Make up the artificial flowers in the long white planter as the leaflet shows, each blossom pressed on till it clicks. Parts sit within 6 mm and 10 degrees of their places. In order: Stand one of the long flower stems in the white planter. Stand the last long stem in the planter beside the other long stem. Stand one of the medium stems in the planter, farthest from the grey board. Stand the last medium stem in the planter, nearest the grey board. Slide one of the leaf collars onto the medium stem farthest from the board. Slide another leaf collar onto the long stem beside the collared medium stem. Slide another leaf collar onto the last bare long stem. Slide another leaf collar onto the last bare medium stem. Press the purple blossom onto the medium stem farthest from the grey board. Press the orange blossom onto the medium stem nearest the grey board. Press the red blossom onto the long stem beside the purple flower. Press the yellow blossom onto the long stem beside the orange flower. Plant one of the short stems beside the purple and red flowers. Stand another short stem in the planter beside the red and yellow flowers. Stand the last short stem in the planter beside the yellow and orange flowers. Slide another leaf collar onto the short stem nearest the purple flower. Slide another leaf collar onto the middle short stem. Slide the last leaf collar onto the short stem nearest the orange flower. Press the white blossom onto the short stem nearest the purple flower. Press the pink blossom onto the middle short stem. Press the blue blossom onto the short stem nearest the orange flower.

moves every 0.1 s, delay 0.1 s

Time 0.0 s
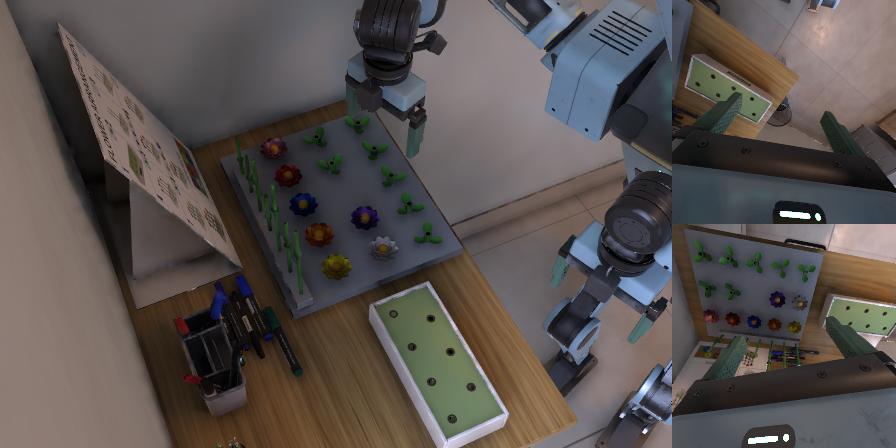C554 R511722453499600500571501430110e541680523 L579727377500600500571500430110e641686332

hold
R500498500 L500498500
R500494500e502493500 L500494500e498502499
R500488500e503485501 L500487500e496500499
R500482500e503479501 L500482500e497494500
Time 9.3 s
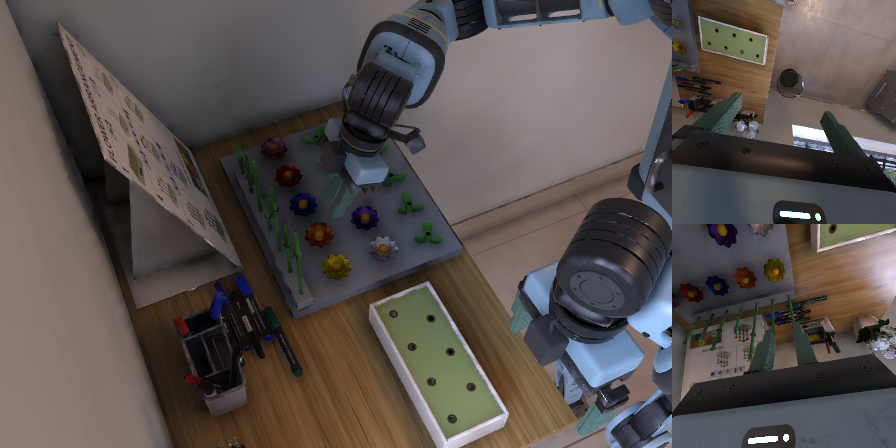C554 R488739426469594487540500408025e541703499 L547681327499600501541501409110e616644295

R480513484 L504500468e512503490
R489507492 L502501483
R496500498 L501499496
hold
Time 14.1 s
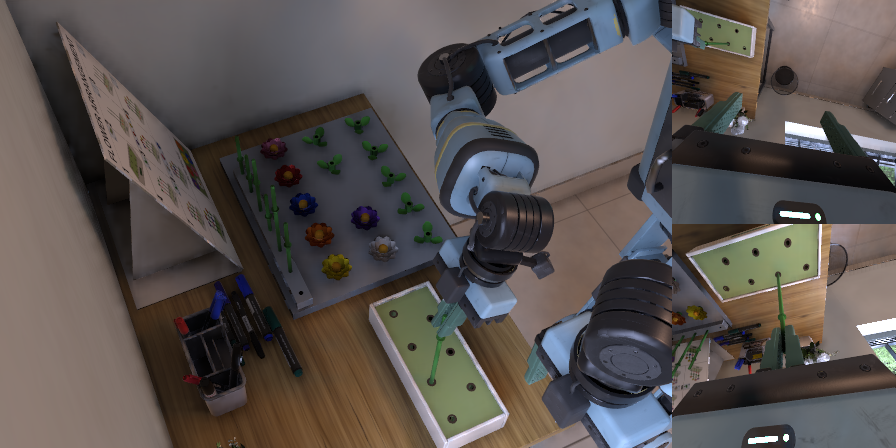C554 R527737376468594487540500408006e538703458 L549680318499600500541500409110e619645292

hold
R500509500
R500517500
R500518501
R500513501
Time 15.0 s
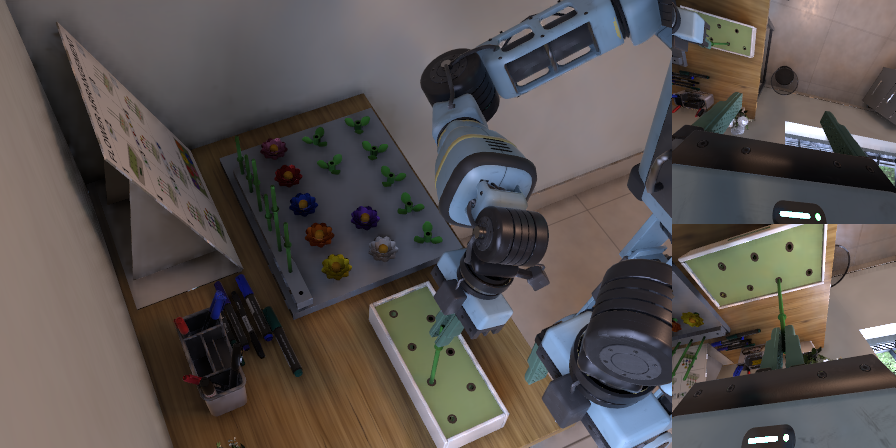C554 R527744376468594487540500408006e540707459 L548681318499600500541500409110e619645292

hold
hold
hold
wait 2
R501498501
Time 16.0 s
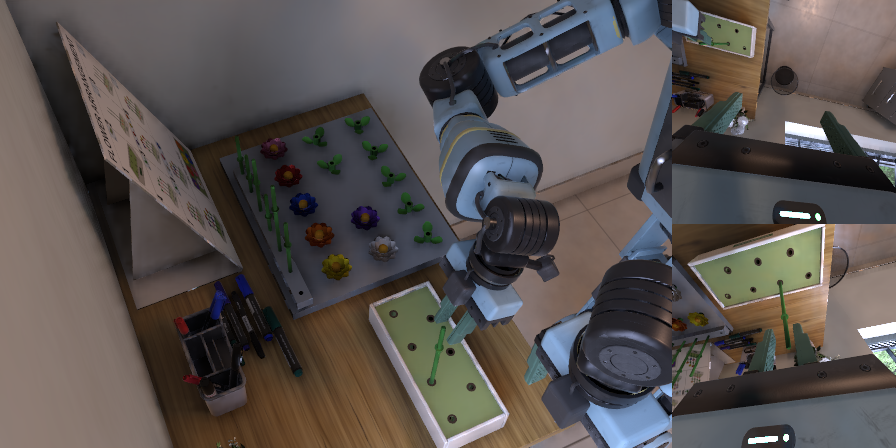C554 R532738379468594486540500408026e538705462 L548681318499600500541500409110e619645292

R492483540e488479538
R481489544e492484547
R473497544e497491549
R468501541
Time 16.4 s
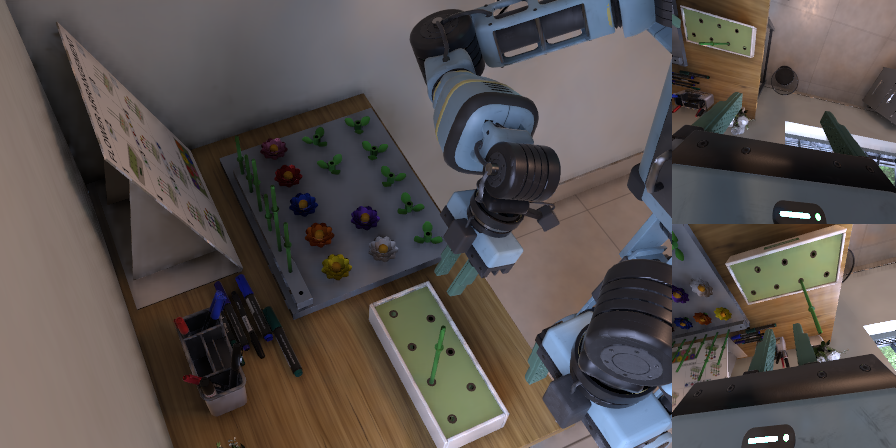C554 R528732397468594487540501408026e535698481 L548681318499600500541500409110e619645292

R464505539
R462507537
R462508536
R463508536
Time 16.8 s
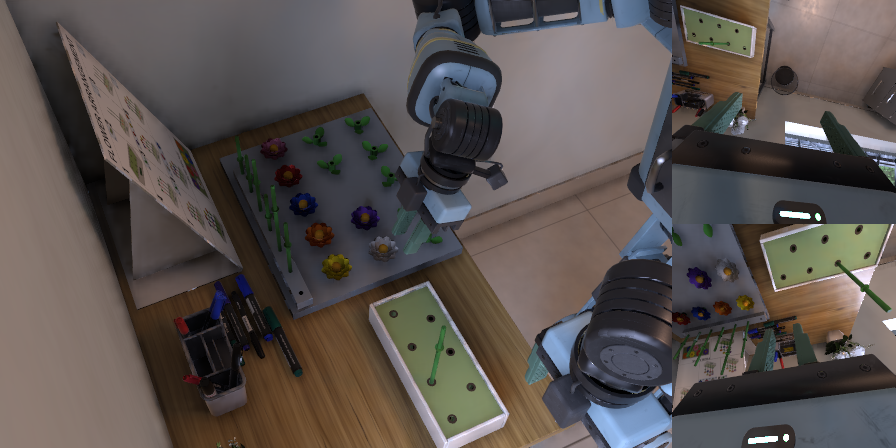C554 R512734414468594487540501408026e538696498 L549680318499600500541500409110e619645292

R463507537
R463505538
R463505537
R461507535
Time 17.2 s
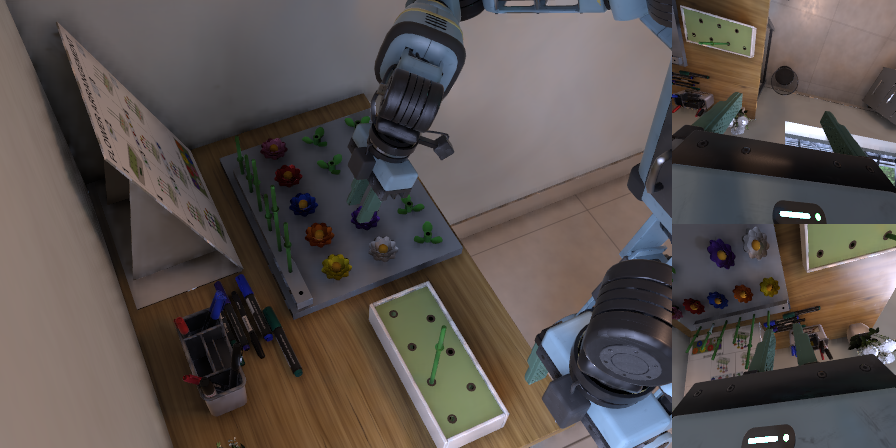C554 R496737431468594487540501408026e542693510 L548681318499600500541500409110e619645292

R458509530
R457510524
R463510513
R472508502
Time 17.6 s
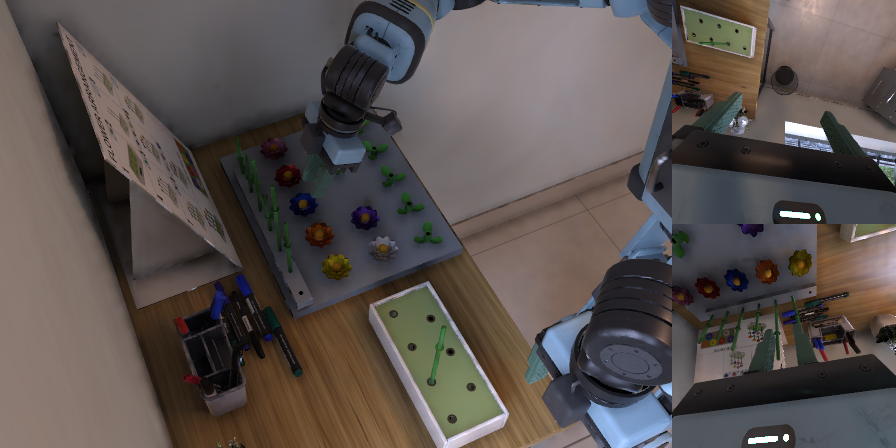C554 R478741443469594487540500408026e542693510 L548681318499600500541500409110e619645292

R485504498
hold
R500500499500500501500
hold
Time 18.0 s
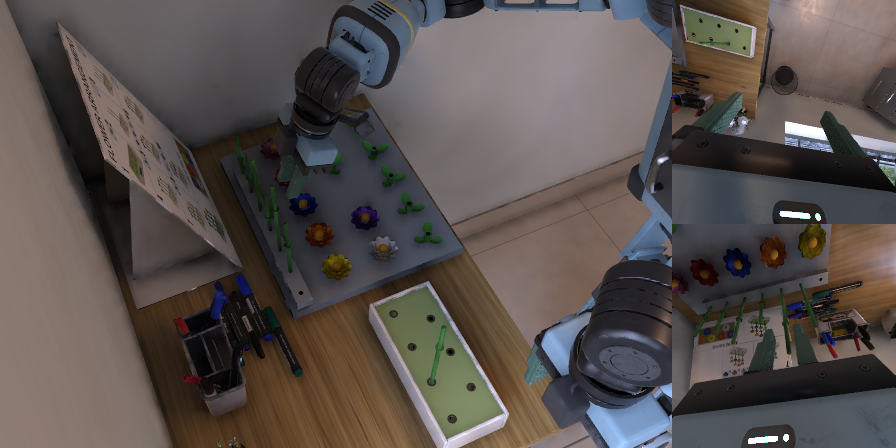C554 R473742443469594487540501408026e541694508 L548681318499600500541500409110e619645292

R499501499
R493504496
R486508493
R485509493
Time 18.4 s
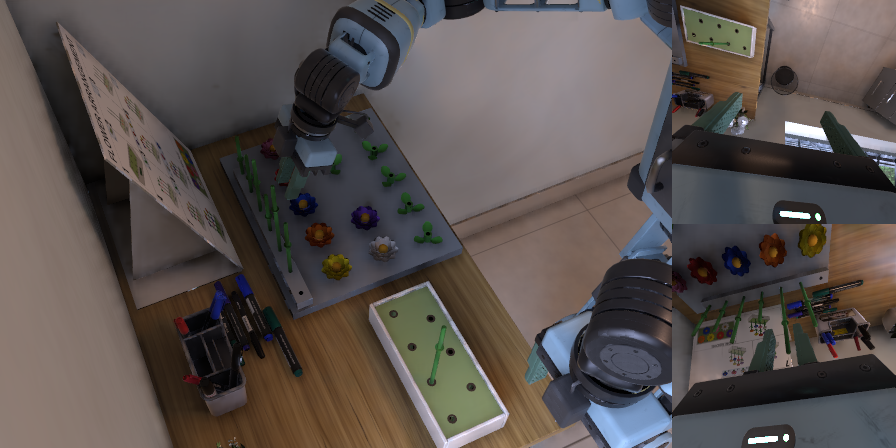C554 R471744442468594487540501408026e540695505 L549680318499600500541500409110e619645292

R488506494
R493503497
hold
hold
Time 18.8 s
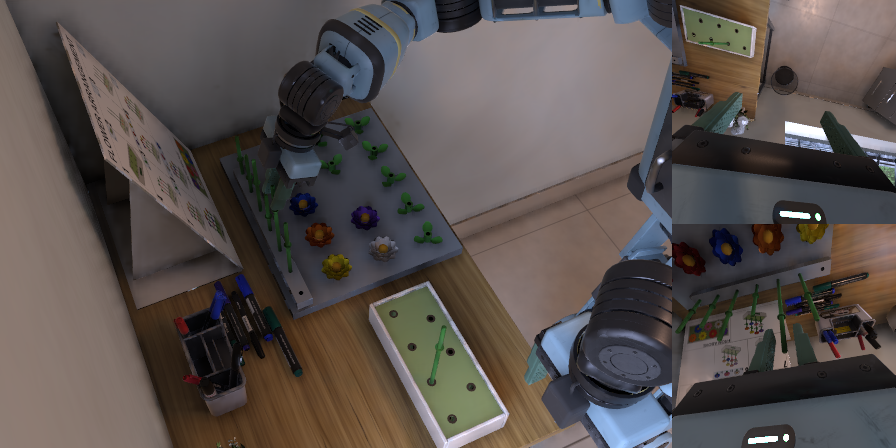C554 R466746440468594487540501408026e539695501 L548681318499600500541500409110e619645292

hold
R500500499500500501474
hold
R500500500
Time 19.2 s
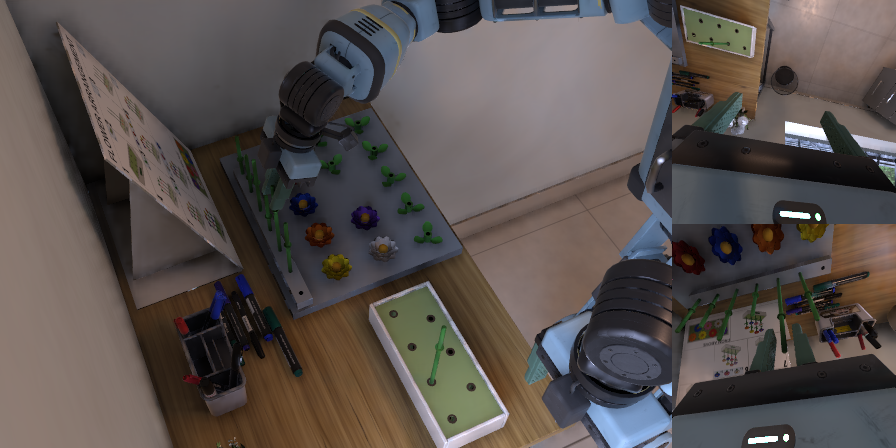C554 R466746440468594487540501408009e539696501 L548681318499600500541500409110e619645292

hold
R500499501
R500493500
R500485500
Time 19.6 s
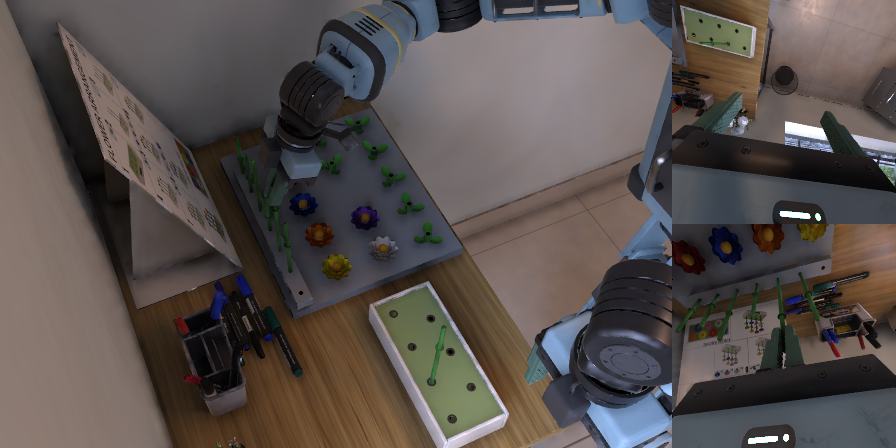C554 R466745440468594487540501408006e539695501 L548681318500600500541500409110e619645292

R500474500
R502466499
R511464494
R523467487e498487503
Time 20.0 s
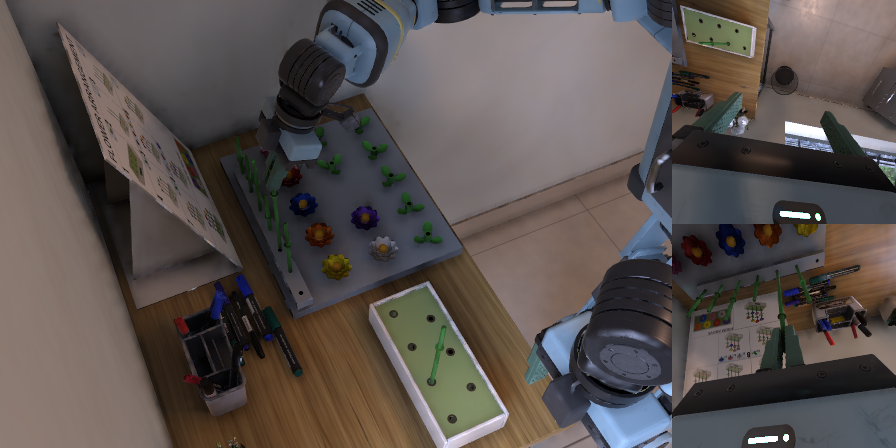C554 R468731439467594487540501408006e538691502 L548680318499600500541500409110e619645292

R534476478e498491501
R540485470500500499500
R542495465
R541499463
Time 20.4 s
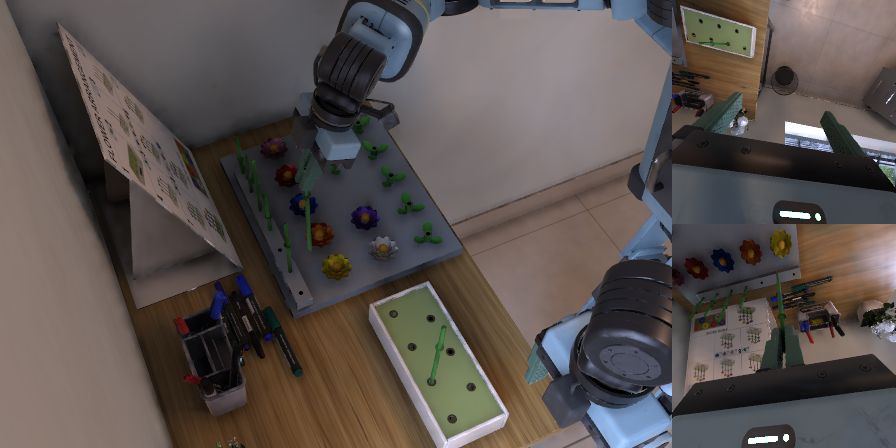C554 R484724427467594487540501408006e537689501 L549681318500600500541500409110e619645292

R541503462
R540504462
R540503462e495506473
R540502462e495505470
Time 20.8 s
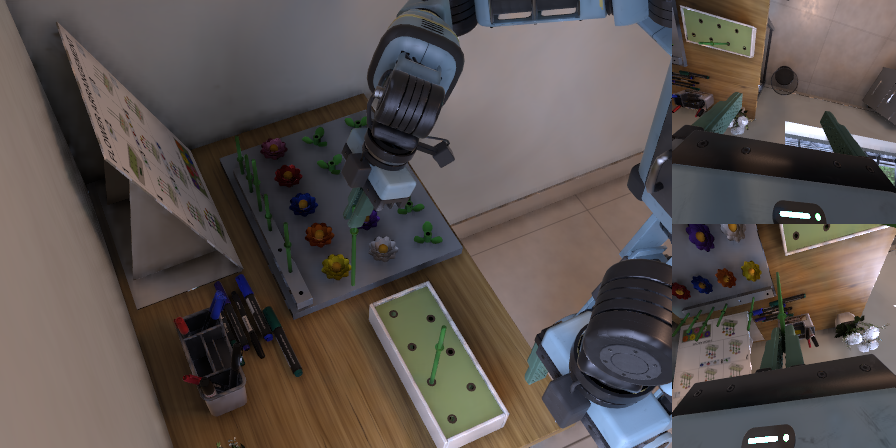C554 R502725410468594487540501408006e535693490 L548681318500600500541500409110e619645292

R540502462e497506466
R539503463e499507465
R533502469
R524502478
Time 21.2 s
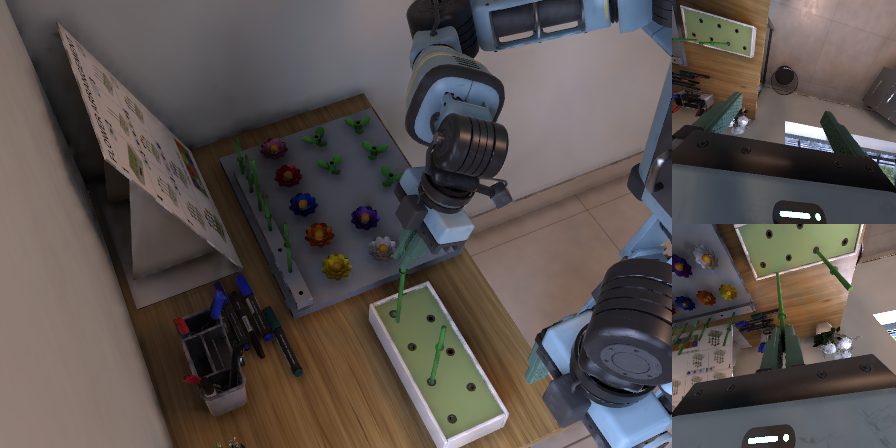C554 R518726394467594487540501408006e534695475 L549681318499600500541500409110e619645292

R512502489
R504501496
hold
hold
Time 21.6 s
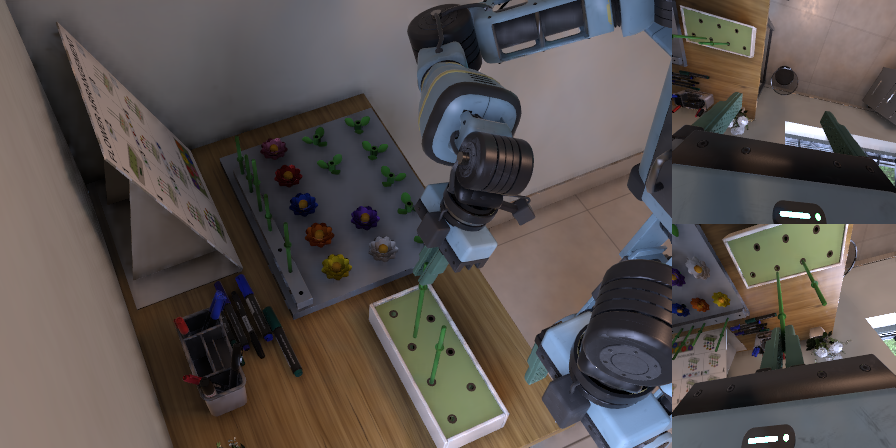C554 R521727391468594487540501408006e534696472 L548681318500600500541500409110e619645292

R498512500499500499500
R496523500
R497524500
R499517500
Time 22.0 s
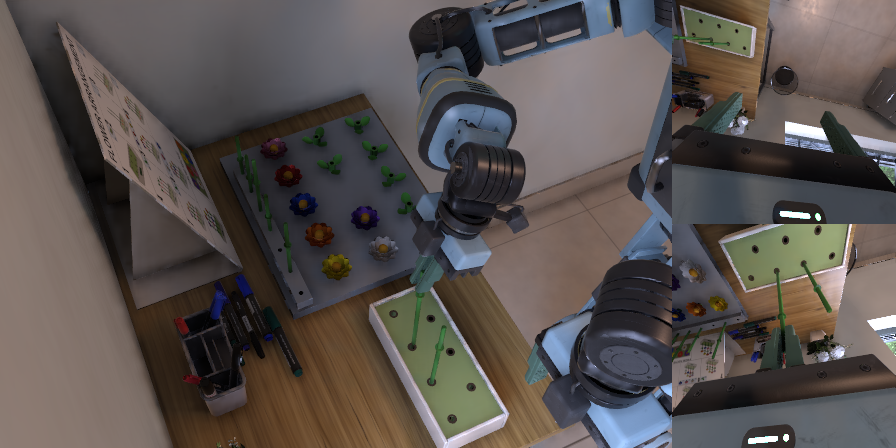C554 R520734391469594486540500408006e535700473 L548681318500600500541500409110e619645292

R500510500
hold
hold
hold
R500508500
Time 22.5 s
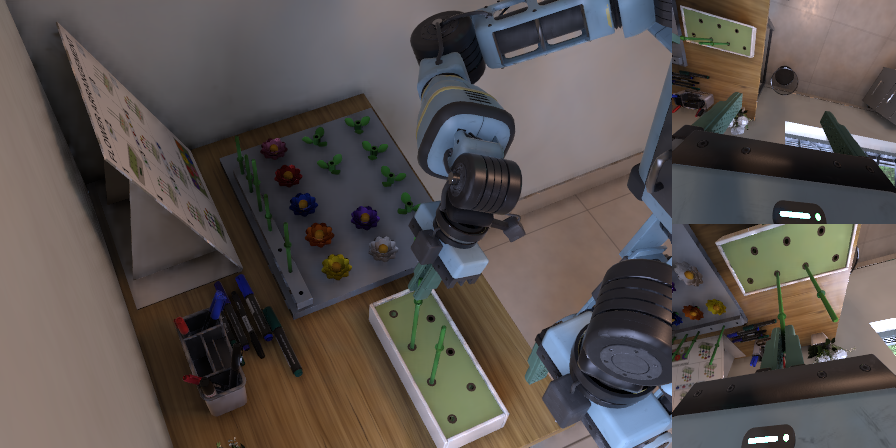C554 R520737391468594486540500408006e536701473 L548680318499600500541500409110e619645292

R500517500
R500518500
R500513500
hold
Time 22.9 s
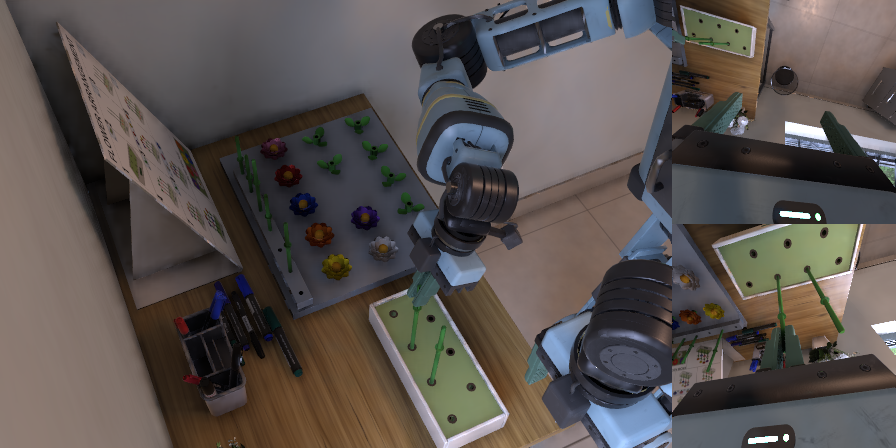C554 R520743391468594486540500408006e537704474 L548681318500600500541500409110e619645292

R500502500
hold
hold
R500500500500501500520
hold
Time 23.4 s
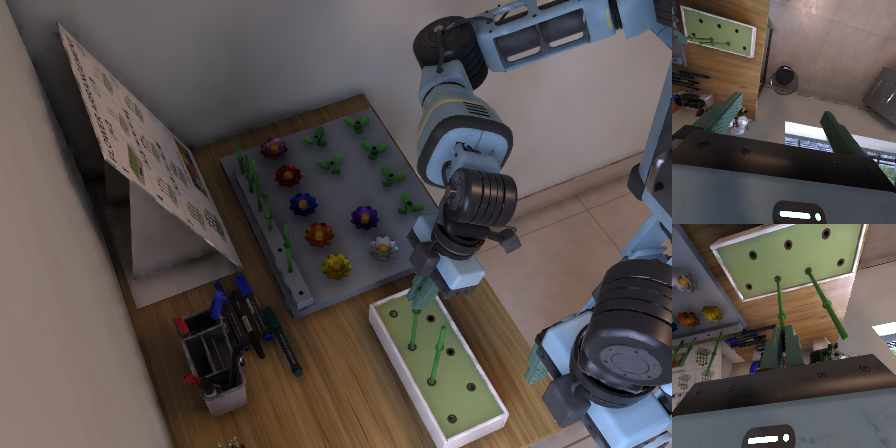C554 R520744391468594486539500408006e537704474 L548681318499600500541500409110e619645292

hold
hold
R506495502e498495502
R515485506
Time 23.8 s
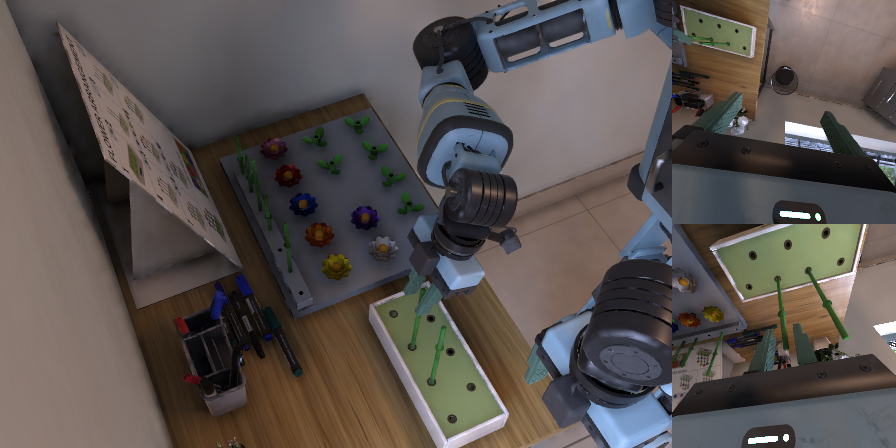C554 R520744391468594487539500408026e537703474 L548681318499600500541500409110e619645292

R516478515
R511479526
R498485535
R483495541
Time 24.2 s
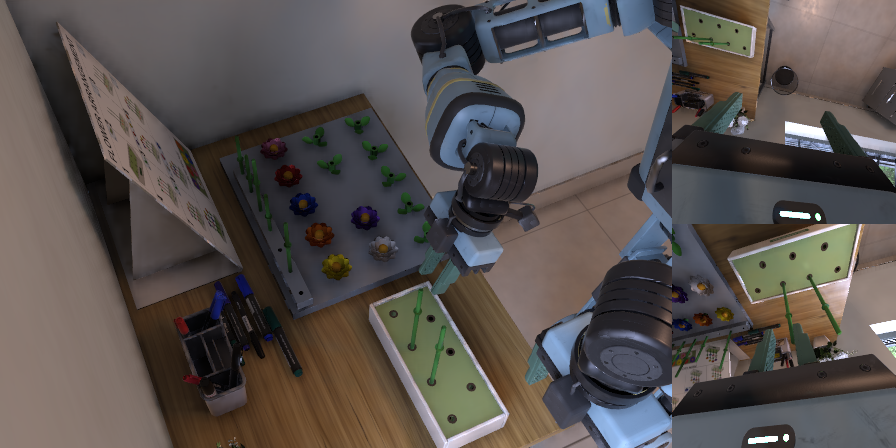C554 R526735399468594486539500408026e536700484 L549681318499600500541501409110e619645292

R471504540
R463511535
R460516530
R458519527e506495523
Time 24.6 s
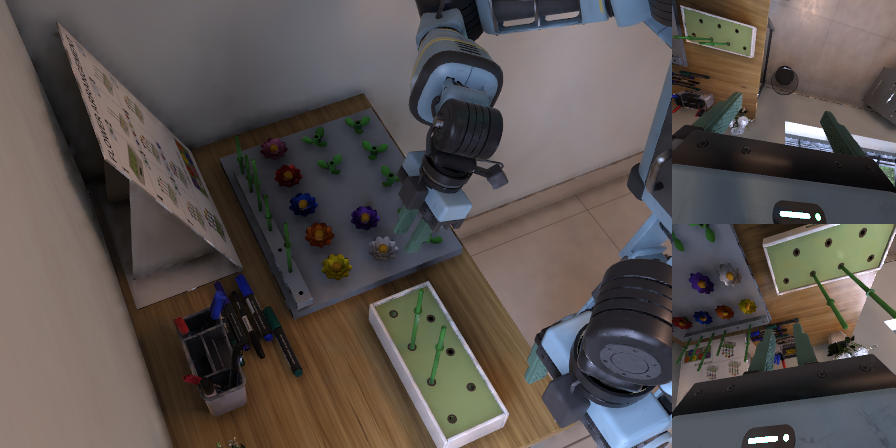C554 R513738416468594486539500408026e540698500 L548681318499600500541500409110e619645292

R458519526
R458518526
R457517524
R455518520500500501500
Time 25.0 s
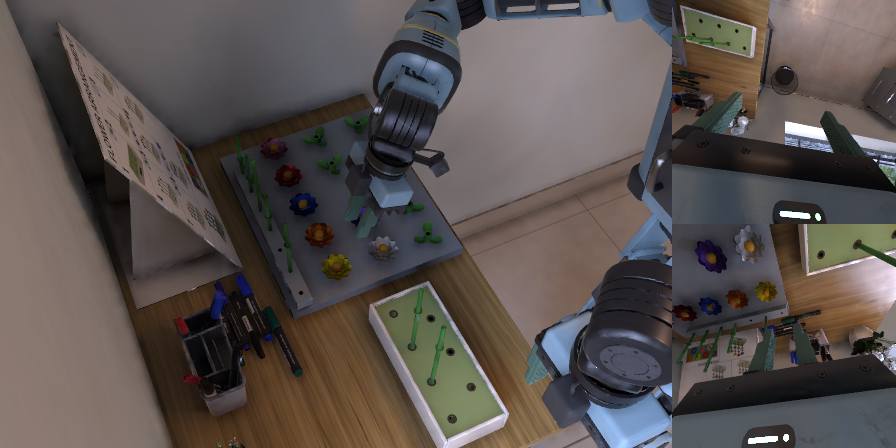C554 R494746428469594487539500408026e542697506 L548680318499600500541500409110e619645292

R459517513
R468513504
R479508498
hold
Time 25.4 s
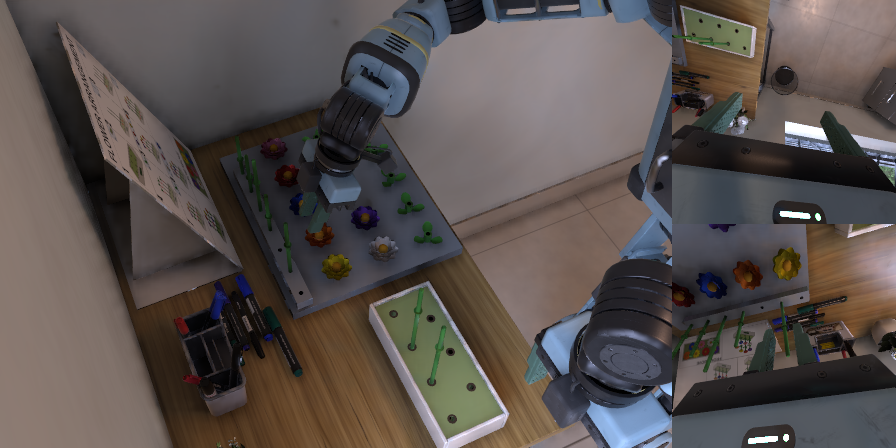C554 R478752433469594486539500408026e541699502 L548681318499600500541500409110e619645292

R499500499
hold
R500500500
R496502498
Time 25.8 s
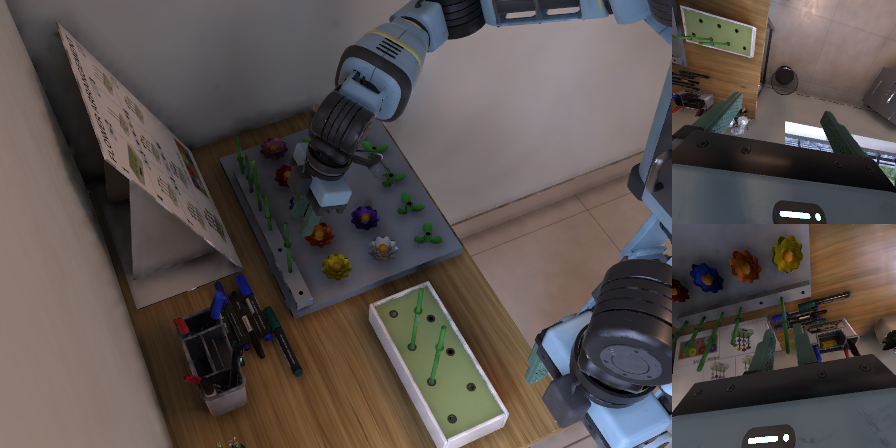C554 R477753432468594486539500408026e540699501 L549680318499600500541500409110e619645292

R489506494
R485508493501499500500
R486507494
R490504496500500501500
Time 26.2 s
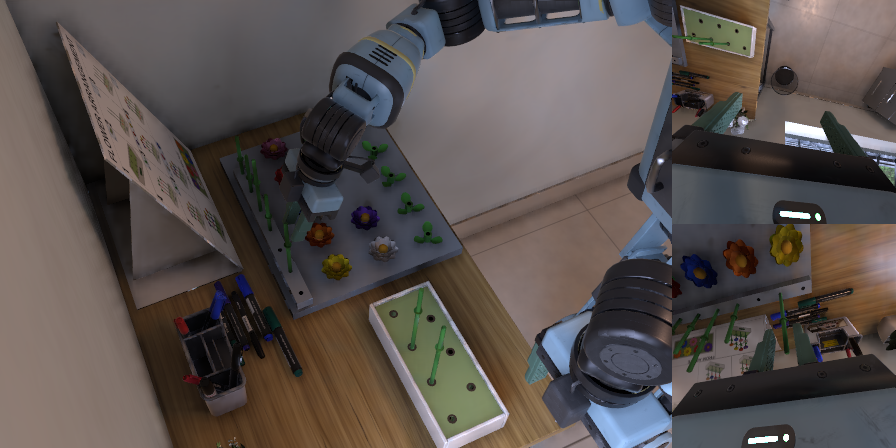C554 R473755430469594487540501408026e539700496 L548681318500600500541500409110e619645292

R496502498
hold
hold
hold
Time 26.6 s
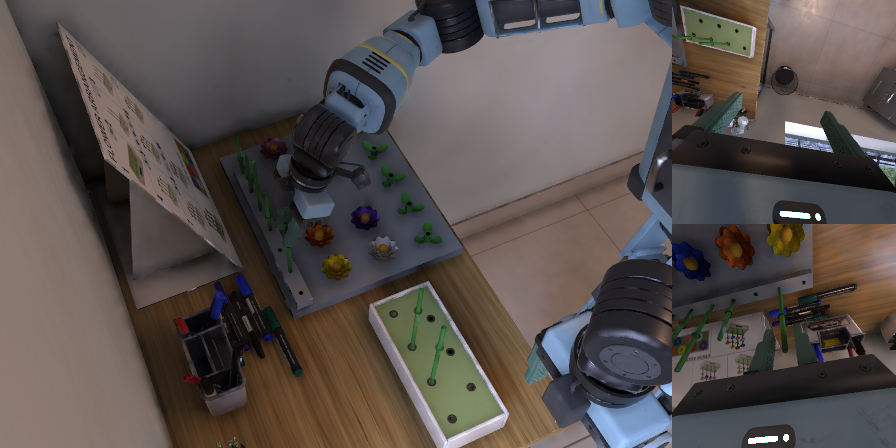C554 R471756429468594487540501408026e539700495 L549680318499600500541500409110e619645292

R500500500500500500474
hold
hold
hold
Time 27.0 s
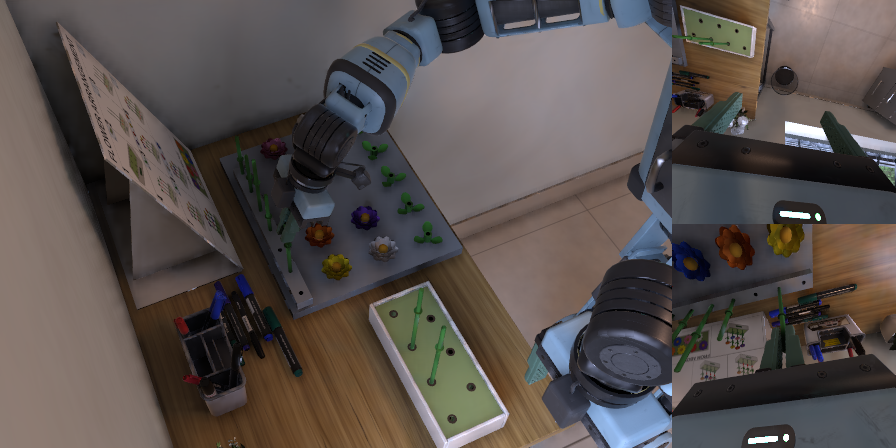C554 R471756429468594487540501408006e539700495 L548681318499600500541500409110e619645292

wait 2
R500496500
R500490500
R499480500e496489502
R499469500
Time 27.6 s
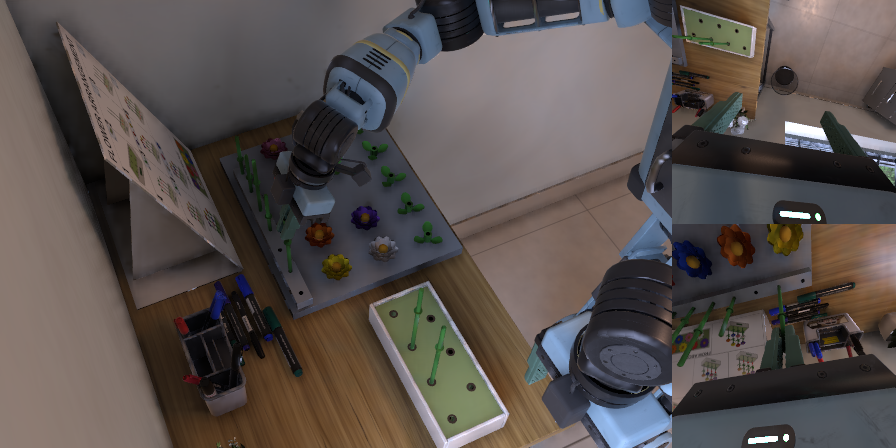C554 R471751429468594487540501408006e538698495 L548681318500600500541500409110e619645292

R504464495
R512466485
R521472475
R528479466
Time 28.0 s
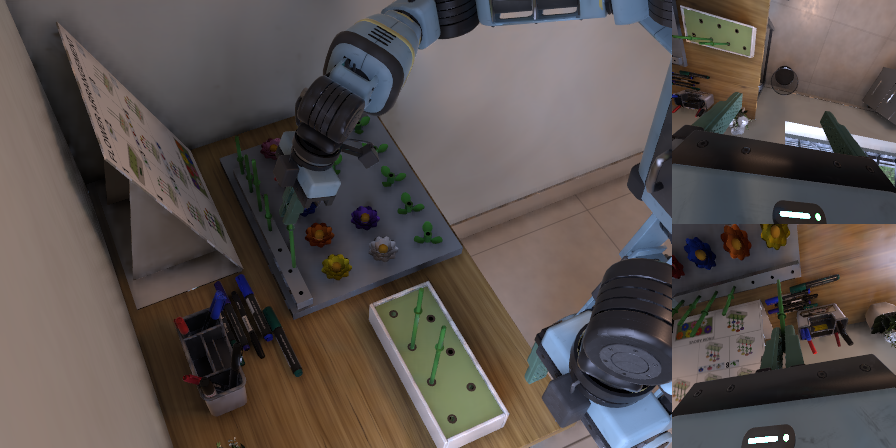C554 R476737423468594487540501408006e536693494 L548680318499600500541500409110e619645292

R532487462
R534494460e495501477
R535499460e496502475
R535502460e498505472
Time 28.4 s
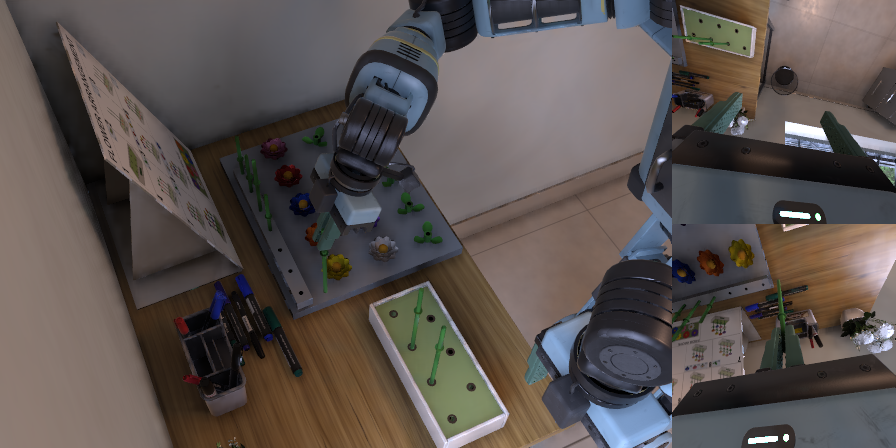C554 R490734406467594487540501408006e534694484 L548681318500600500541500409110e619645292

R534503460500500499500e500506469
R534504460e501506467
R535504460e502506466
R535503460e504505464
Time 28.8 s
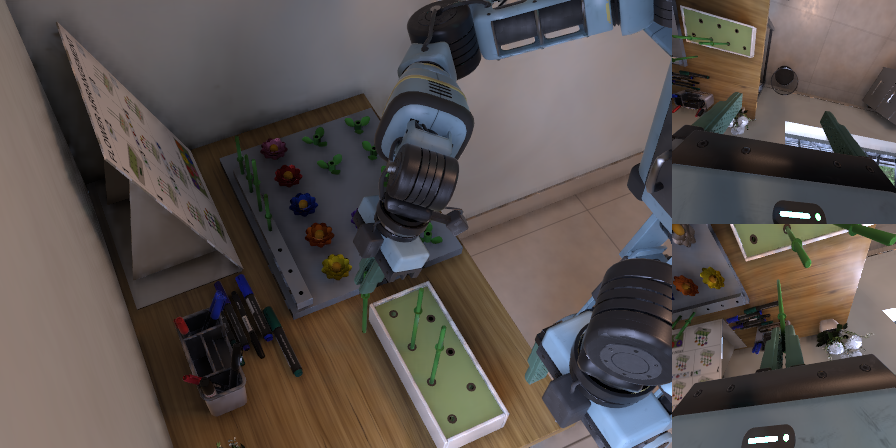C554 R505735388468594487539501408006e534696470 L548681318500600500541500409110e619645292

R535501460e506504463
R536501461e507503463
R539504464
R540504466499500500500
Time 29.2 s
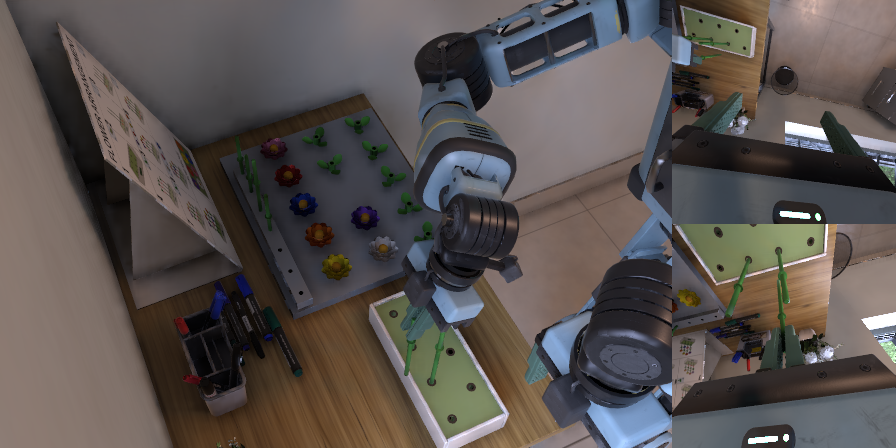C554 R521736371468594487539501408006e537698453 L548681318500600500541500409110e619645292

R537504471
R530504479
R519502488
R508501495
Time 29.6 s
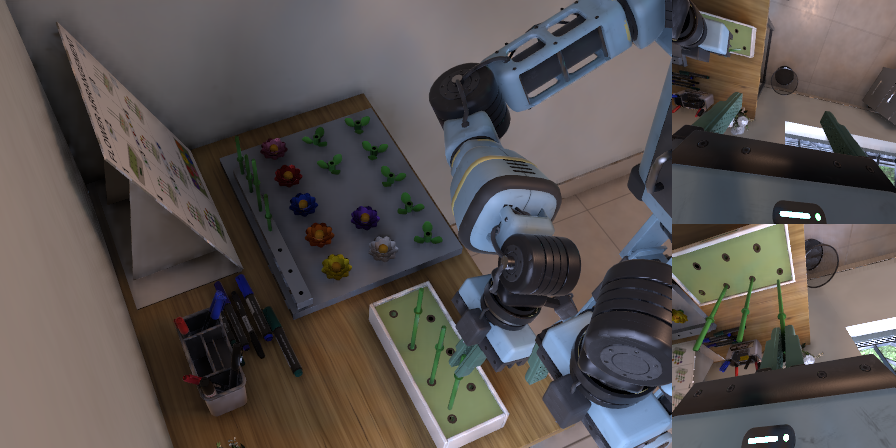C554 R534738361468594486539500408006e541700443 L549680318499600500541500409110e619645292

hold
hold
hold
R499510501
R499520501
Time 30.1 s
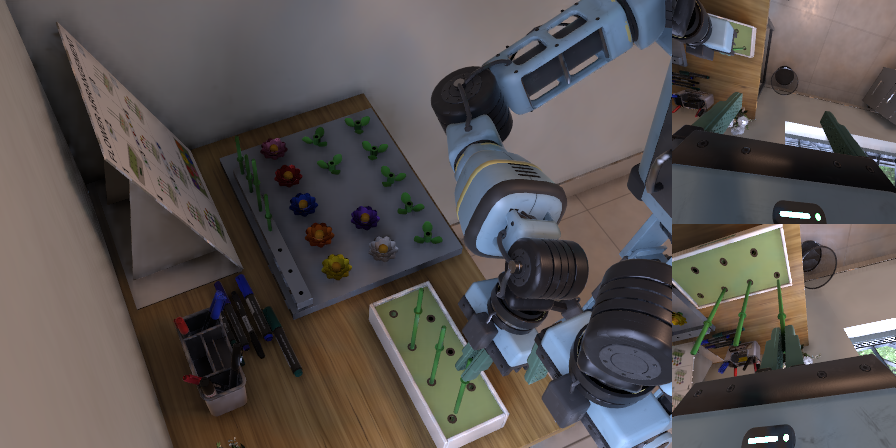C554 R534738360468594486539500408006e542701443 L548680318499600500541500409110e619645292

R499522500
R499516500
R500509500
hold
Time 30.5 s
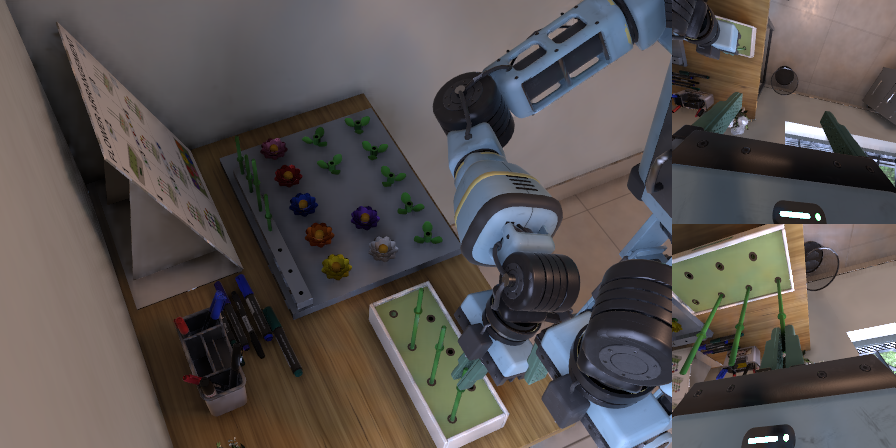C554 R534746361468594486539500408006e543705444 L548681318499600500541500409110e619645292

hold
R500500500501500500500
Re499496499
hold
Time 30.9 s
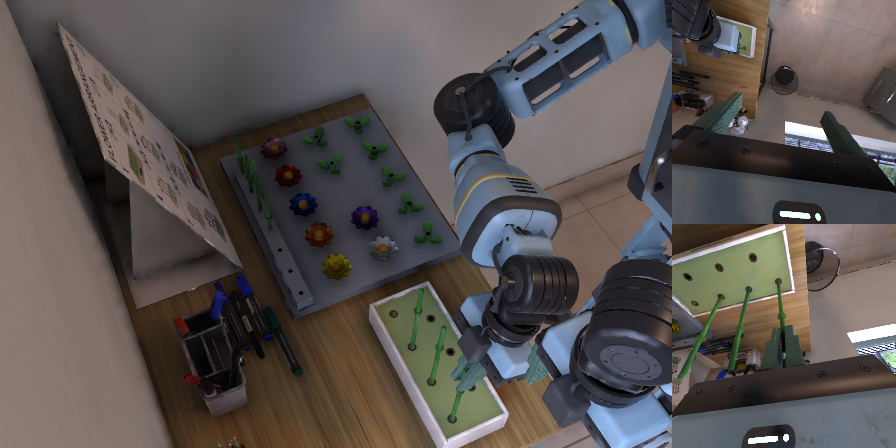C554 R534747361468594487540501408006e543704444 L548681318499600500541500409110e619645292

hold
R500509500
R500517500
R500518500
